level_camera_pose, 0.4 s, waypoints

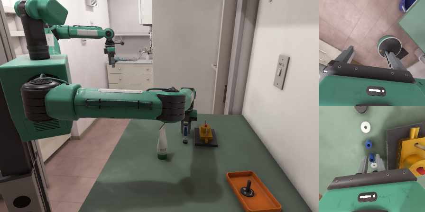R 139 514 956, 0 100 -1, 99 0 -14, 25. L -343 227 1434, 0 100 0, 38 0 -92, 110. Base. Camera 1546, 0 36 93, 100 1 0
R535629489500600499599500486025 L414557609500600500538500408110 B500500500

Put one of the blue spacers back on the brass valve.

R535629489500600499599500485025
